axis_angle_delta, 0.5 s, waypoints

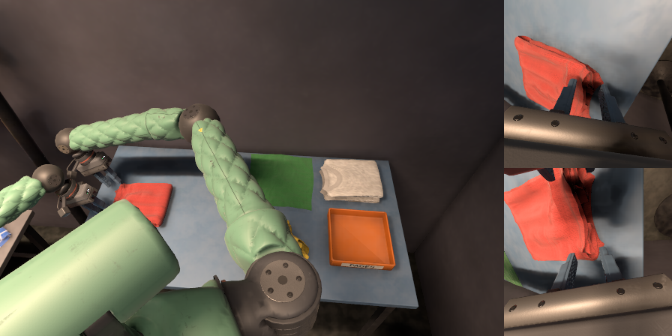R 827 66 56, -32 -35 -88, 39 79 -46, 38. L 723 122 56, -15 -44 -88, 44 77 -46, 38. Base. Camera -107 -104 1097, 58 -24 -77, -40 -92 -1

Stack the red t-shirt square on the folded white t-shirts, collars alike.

right position: -0.3 -0.7 1.0; rotation: 0.92 -0.38 -0.09 17.0; gripper: 5.2
left position: -0.4 -0.6 1.1; rotation: 0.92 -0.39 0.02 16.7; gripper: 5.2
base: 0.0 0.0 0.1
